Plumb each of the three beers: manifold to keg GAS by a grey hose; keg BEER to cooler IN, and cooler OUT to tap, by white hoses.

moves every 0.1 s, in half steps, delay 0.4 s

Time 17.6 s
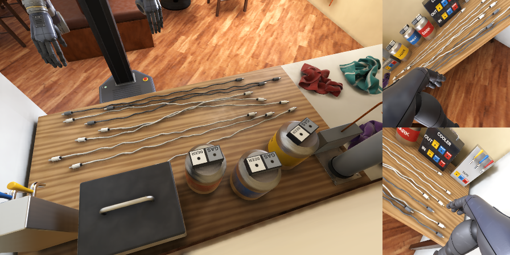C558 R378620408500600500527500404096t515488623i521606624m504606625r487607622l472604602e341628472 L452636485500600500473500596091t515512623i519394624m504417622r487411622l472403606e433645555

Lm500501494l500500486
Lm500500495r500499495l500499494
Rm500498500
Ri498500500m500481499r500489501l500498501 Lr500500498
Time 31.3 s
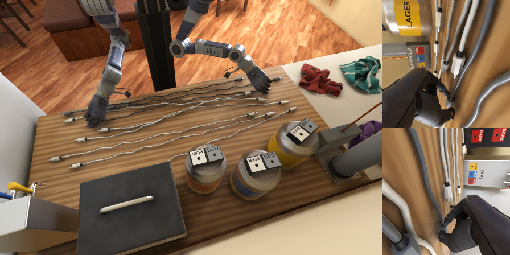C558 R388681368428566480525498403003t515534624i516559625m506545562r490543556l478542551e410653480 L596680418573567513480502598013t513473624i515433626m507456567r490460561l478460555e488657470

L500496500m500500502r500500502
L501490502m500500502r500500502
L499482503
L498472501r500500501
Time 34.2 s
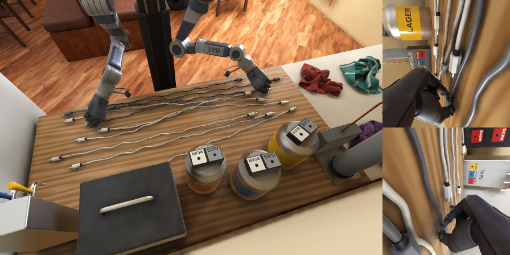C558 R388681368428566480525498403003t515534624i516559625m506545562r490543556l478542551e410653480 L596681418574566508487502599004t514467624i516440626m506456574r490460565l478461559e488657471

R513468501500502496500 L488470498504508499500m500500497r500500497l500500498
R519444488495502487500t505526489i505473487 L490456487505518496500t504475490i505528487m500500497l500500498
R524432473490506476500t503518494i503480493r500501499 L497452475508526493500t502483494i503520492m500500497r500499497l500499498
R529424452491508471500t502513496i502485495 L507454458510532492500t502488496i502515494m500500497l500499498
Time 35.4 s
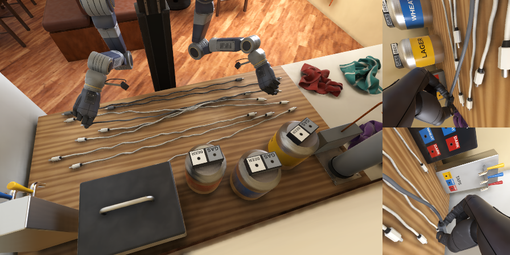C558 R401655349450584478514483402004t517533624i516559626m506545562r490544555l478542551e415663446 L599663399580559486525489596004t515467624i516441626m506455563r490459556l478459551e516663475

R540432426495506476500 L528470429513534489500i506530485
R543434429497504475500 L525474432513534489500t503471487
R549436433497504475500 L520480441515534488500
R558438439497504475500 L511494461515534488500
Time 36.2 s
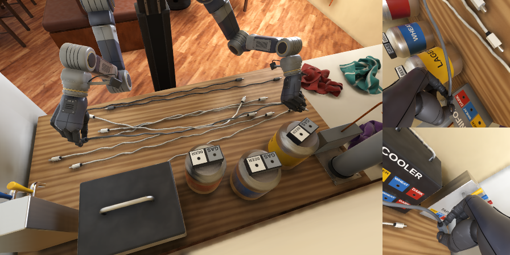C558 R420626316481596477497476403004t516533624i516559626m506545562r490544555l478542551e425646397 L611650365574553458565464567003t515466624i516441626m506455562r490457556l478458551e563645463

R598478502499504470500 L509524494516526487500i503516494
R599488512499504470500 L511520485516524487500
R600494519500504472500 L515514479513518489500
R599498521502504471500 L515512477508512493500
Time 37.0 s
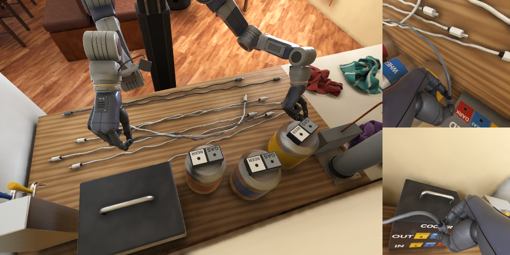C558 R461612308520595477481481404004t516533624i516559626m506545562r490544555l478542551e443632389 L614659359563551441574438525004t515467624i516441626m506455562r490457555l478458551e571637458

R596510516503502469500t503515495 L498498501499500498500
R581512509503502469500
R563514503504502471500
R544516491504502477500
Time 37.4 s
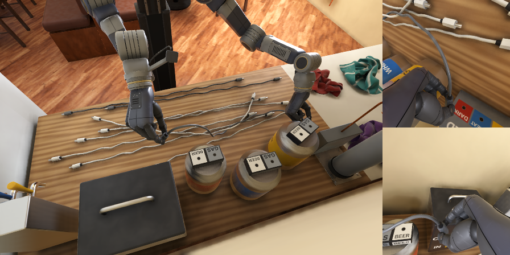C558 R485613313539589479476488404004t514532624i516559626m506545562r490544555l478542551e452632395 L617661355562552441574436521004t515467624i516441626m506455562r490457555l478458551e573634454

R525520482502502482500
R507516480
R499512486
R497504493
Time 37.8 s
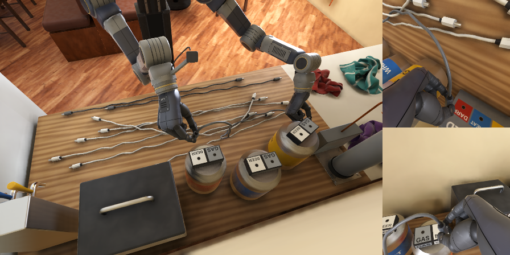C558 R505616315558579480472497404004t515533624i516559626m506545562r490544555l478542551e457633400 L617661355562551441574436522004t515467624i516441626m506455562r490457555l478458551e573634454

R497500499
hold
hold
hold
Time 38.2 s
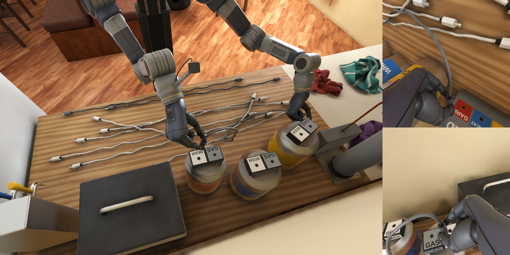C558 R509619311564574481471500404004t515533624i516559626m506545562r490544555l478542551e456633400 L617661355562551441574436522004t515467624i516441626m506455562r490457555l478458551e572634454

hold
R494498502 L496496501
L494496502
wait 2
L498498501
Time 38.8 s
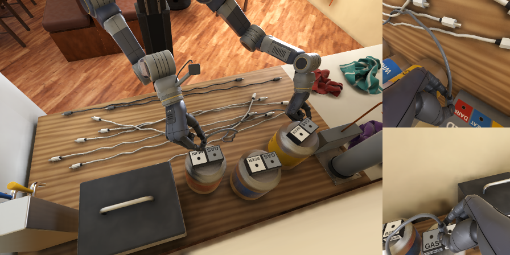C558 R509620310564574481471499404004t515533624i516559626m506545562r490544555l478542551e456633400 L617661355562551441574436522004t515467624i516441626m506455562r490457555l478458551e572634455

R499498503 L499498503500502500500
R503498503500500496500 L507504506
R510498503502500493500 L514510509500502500500
R520502501501500491500 L522516506498504501500
R526506501500500489500 L527522504497504499500
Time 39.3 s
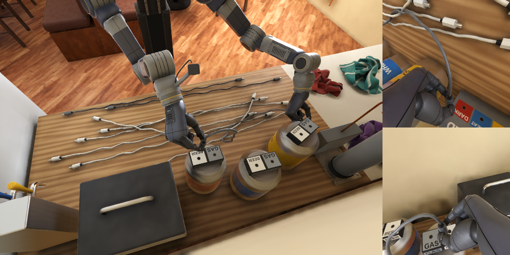C558 R508620310564574481471499404004t515533624i516559626m506545562r490544555l478542551e456633400 L617661355562551441574436522004t515467624i516441626m506455562r490457555l478458551e572634455

R525510499498500490500 L526522501
R523512498500500494500 L520518496
R516516498500500496500 L514512492500502500500
R507514497 L508508488
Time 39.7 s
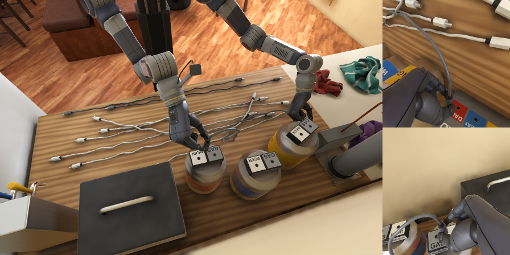C558 R512620311568571481471502404004t515533624i516559626m506545562r490544555l478542551e457633401 L621664356560551439574436520004t515467624i516441626m506455562r490457555l478458551e573634455

R501512497 L502504488
R499508498 L501500491
hold
hold
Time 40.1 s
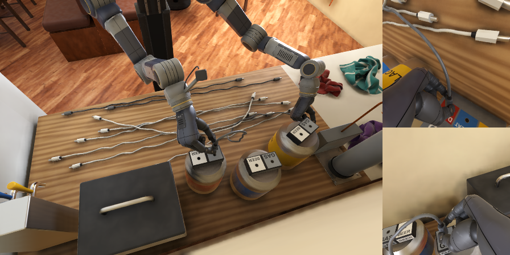C558 R517623310571568481472503404004t515533624i516559626m506545562r490544555l478542551e458634402 L626669355560551438574436520004t515467624i516441626m506455562r490457555l478458551e573632453

hold
hold
L498500501
R498500501498500501500 L499502498499500498500
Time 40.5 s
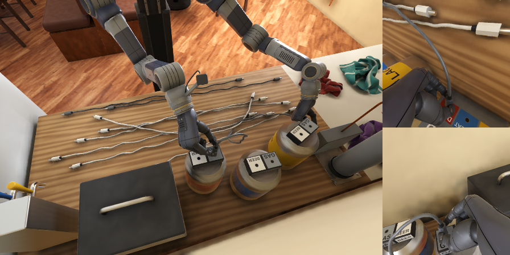C558 R518625309571568481471503404004t515533624i516559626m506545562r490544555l478542551e457635402 L627669353560551438574436520004t515467624i516441626m506455562r490457555l478458551e573631450

L500502496
R498502501 L500502496
R497504499 L500498494
R497506499 L498500494
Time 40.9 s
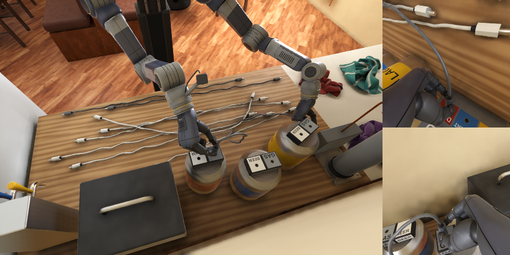C558 R518625309571568481471502404004t515533624i516559626m506545562r490544555l478542551e457635402 L627670353560551438574436520004t515467624i516441626m506455562r490457555l478458551e573631450

R497506499 L498500494
R498504501 L497498497
R501502502 L495498498
R503500501 L495498498500502500500
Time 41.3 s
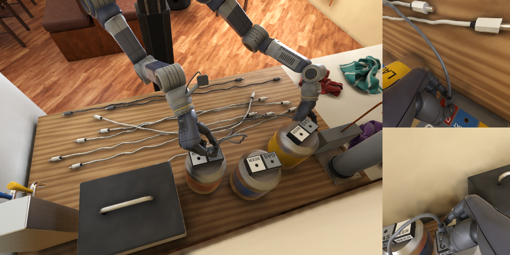C558 R518626309570568480471502404004t515533624i516559626m506545562r490544555l478542551e457635402 L627670351560550438574436520004t515467624i516441626m506455562r490457555l478458551e573630449

R497498499 L498500501
R492498497 L501502502
R489500500 L503500503
R491500504497500499500 L505494502
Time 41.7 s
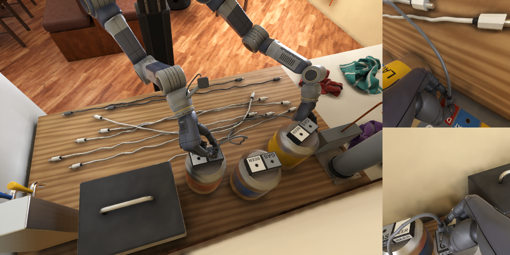C558 R518627308571568480471502404004t515533624i516559626m506545562r490544555l478542551e457635402 L627671350560550438574436520004t515467624i516441626m506455562r490457555l478458551e573630448

R492500507 L503490501
R497502510 L500488500
R501502508 L497488499500502500500t502485495i503519492
R505500507 L493492498t502481494i503522491
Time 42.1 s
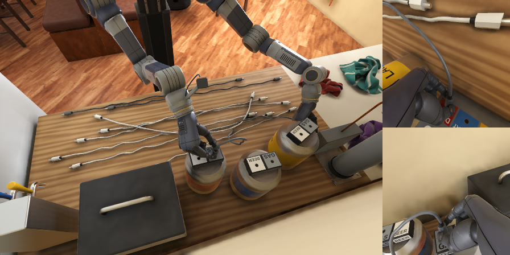C558 R517627308571568480472502404004t516533624i516559626m506545562r490544555l478542551e457635402 L628671350560550437574436519004t515467624i516441626m506455562r490457555l478458551e573630447

R507502502t501518494i503482493 L492496497t503478492i504525489
R506502498t502521493i504479492 L492500497t503475491i506527488
R501502497t503524491i504477490 L495502498t503472489i506529486
R494502496498500501500t503527489i504474488 L499504498t503474490i506528487
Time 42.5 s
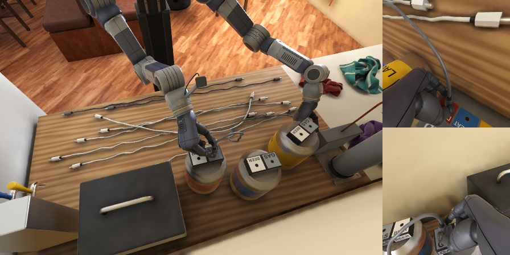C558 R517627309571567479471501404004t516533624i516559626m506545562r490544555l478542551e456636403 L628670350559551437575436518004t514467624i516441626m506455562r490457555l478458551e574629447

R491504499496500501500t503524491i501477490 L501500497502502499500t502482494i504520492
R492506501496500501500t504527489i501475488 L502494495504504500500t501487496i503515495
R494512500494502502500t504530487i503472486 L502494493t501484495i502518493
R494516502494502502500t505531486i505471485 L502496493503504501500t501481493i501521491
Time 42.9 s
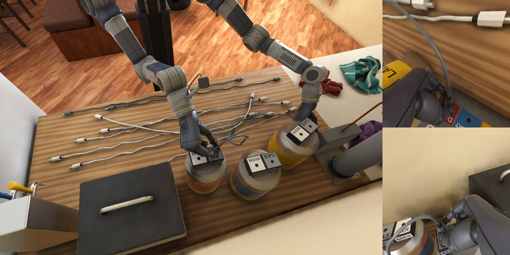C558 R519628309571568480472501404003t515533624i520558626m506545562r490544555l478542551e457636403 L627671349559551437574436519004t515467624i516442625m506455562r490457555l478458551e573629447

R494520502494500502500 L503496490t501478492i503524489
R496522501495500504500 L502496488502504499500t502475490i504527487
Rt502530487 Lt502473489i502529485
R500516500505500502500 L500496494500500500500t503471488i504531484
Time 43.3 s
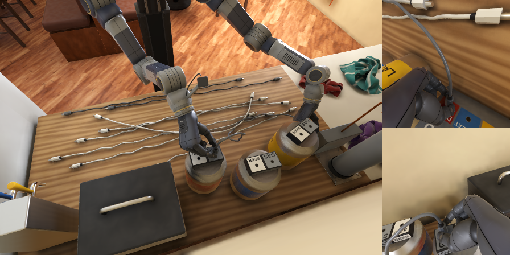C558 R518628309570567476471496404003t516533624i517558626m506545562r490544555l478542551e456637404 L628670349558552437575436515004t515467624i516441626m506455562r490457555l478458551e574627444

R499508498509500501500 L499496498497498499500
R498498501508500499500 L497496503495496498500
R496498501506500500500
R497498503
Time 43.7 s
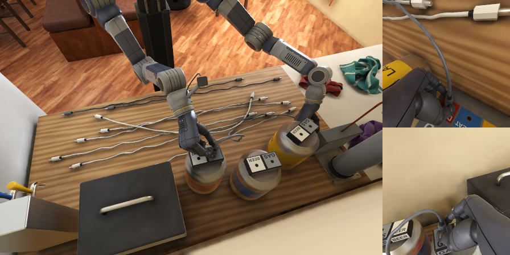C558 R517629309569567474471493405003t518534624i516559625m506545562r490544555l478542551e455639405 L628671348556554437576436513003t516467624i516442625m506455562r490457555l478458551e574625442

L497496503t502474489i505528486
Lt503471487i506530484
Rt500530487i506470485 Lt502474490i505527487
Lt501482494i503520492
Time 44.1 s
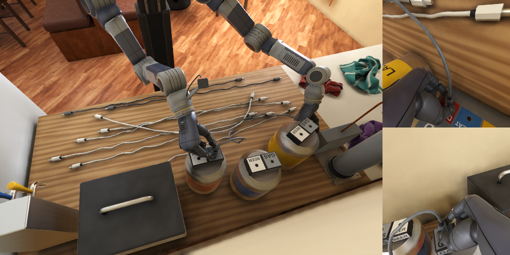C558 R518629308570568477471497404003t518534624i516559625m506545562r490544555l478542551e456637404 L628670348557552437575436515003t516467624i516442626m506455562r490457555l478458551e574627444

Lt501486496i503517494
Lt501483494i503520492
Lt501479492i504523490
Rt500516495i503484494 L498496501500498500500t501489497i502512496
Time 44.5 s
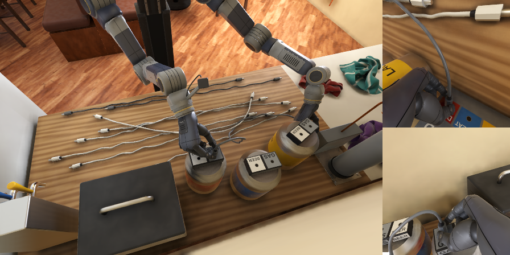C558 R518629309569568477471497404003t517534624i516559625m506545562r490544555l478542551e456637404 L628670348558552437575436515003t515467624i516442626m506455562r490457555l478458551e574627444

R498498501503498501500t501500500i500499500 Lt500501500i500501500
R498498501504500505500t500499500i499502500 L497498503500494500500t500502500i498499500
R500496500506500509500t500498500i499503500 L497500503498492501500t500503500i499498500
R500488500506500509500t500498499i500503499 L495500509497490499500t500503500i499498499e501508514
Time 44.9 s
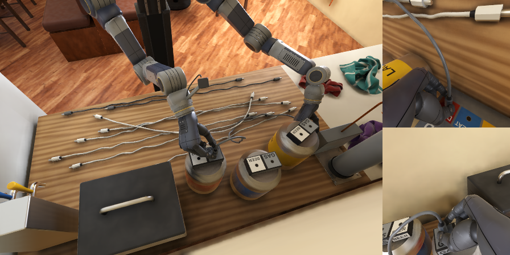C558 R518629309570568477471497404003t517534624i516559625m506545562r490544555l478542551e456637404 L628670348558552437575436516004t515467624i517441626m506455562r490457555l478458551e574627444

R498474501503500507500i500502500 L491500521499492498500
R498468501501500504500 L488498530500494500500t501500500i500499499
R499470503501500502500 L489498528
R497480503 L492498518
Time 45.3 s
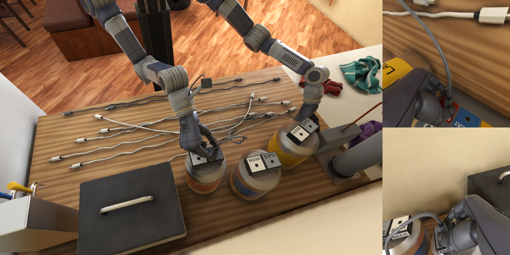C558 R518628309566572480472499404008t517530625i515562626m506545562r490544555l478542551e457635403 L628671349560552439574436520008t515470624i515438626m506455562r490457555l478458551e573627445

R496492501t500501501m500500502r500499502l500499501 Li500499500m500500502r500501501l500501501
Rt499501501m500499507r500498506l501498505 Lm500503504r500503503
R498498501t498502501i500494500m500499512r500497510l501498509 Lt499496500i500503500m500502512r500503511l501503509
Rt498505500 Li500504500l501502508
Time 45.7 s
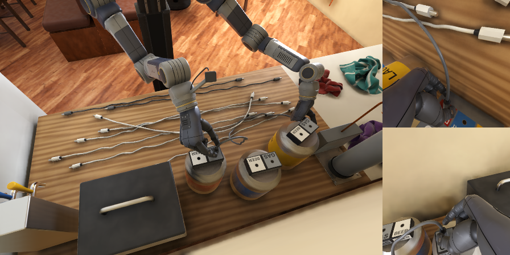C558 R518623309564574481471500404010t517529624i515564626m506545562r490544555l478542551e459631400 L626671354563551442573436523009t515470624i515437625m506455562r490457555l478458551e573631451

Rt499506500 Lt500496500i501505500
Rt500506498i501495498m499500500 Li500503500
Rt500503500i500499500m500499500 Lt501496499i501504499m500500499r500500499
Rt500502500 Lt501495499i501505499m500500497r500500497l501500498
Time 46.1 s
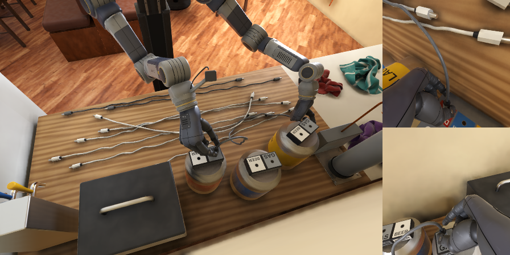C558 R518623309564574481471500404006t515531625i515561626m507544572r490541563l479539557e459631400 L626671354563551442573436523006t515468624i515437625m507458570r490460563l478461556e573632452

Rt500501500
Rt501504498i501495498m500500498r500500499l500500499 Li500504499m500500497r500500497l501500497
Rt500503498i501496498m500500497r500500497l500500497 Lt500499500i500502499m500500497r500500497
R496500501t500504499i501496499m500500497 Li500502499m500500497l500499498
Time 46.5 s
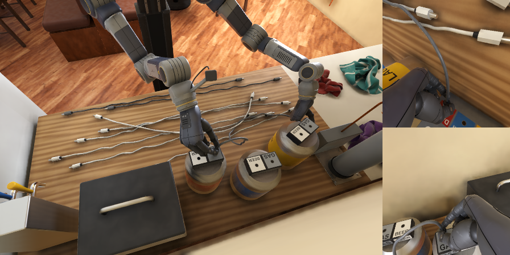C558 R518623309564574481472500404000t515535625i516557626m506543574r490540566l479539560e459631400 L626671354563552442573436522000t515464624i516442625m507457574r490460566l479461559e573632452

R496502501t500505499i501495499m500500497 L499496498r500499498
R496506501t500506499i500494499r500501498l500501498 L500496494
R498512501m500500497r500501498 L500496489
R498520501t500505499i501496499m500501498 L501496487r500499500
R496528501t500504499i501497499 L502496484
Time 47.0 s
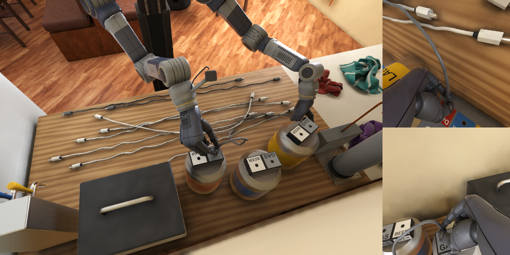C558 R518623309564574481472500404000t515536624i516556625m506543571r490540563l479539557e459631400 L626671354563552442573436522000t516462624i516443625m507457569r490460561l479460555e573632452

R496534501t499503499m500500501 L503494480
R498540501i500498499r500500501l501499501 L502492478t498498499
R497544499m500500502 L503490475i500501500
R497550499t497503500m500500502r500500502 L504490473t498497499i500502500m500499499r500500499l500500499
